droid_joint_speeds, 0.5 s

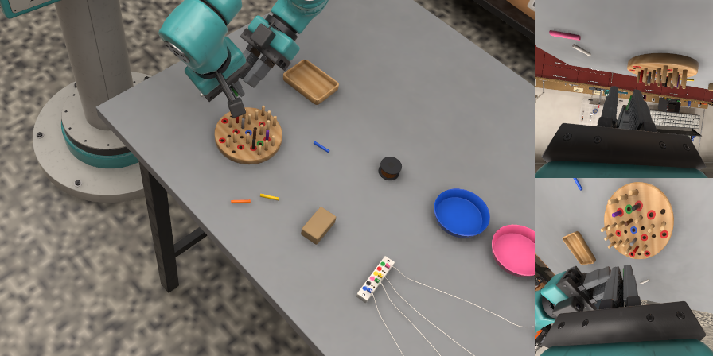R joints -18 55 76 5 48 14, 717 0 107, 0 41 -91, 0 -91 -41, 5. L joints -4 51 86 52 43 63, 680 57 78, 15 -80 -59, 98 18 1, 20. Camera 1395 -447 990, -45 36 -82, 57 82 5

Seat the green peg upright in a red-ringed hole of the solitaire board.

[-0.04, 0.41, -0.63, -0.80, 0.54, 0.46, 1.00, 0.05, -0.06, 0.18, 0.47, -0.33, -0.22, 0.79]
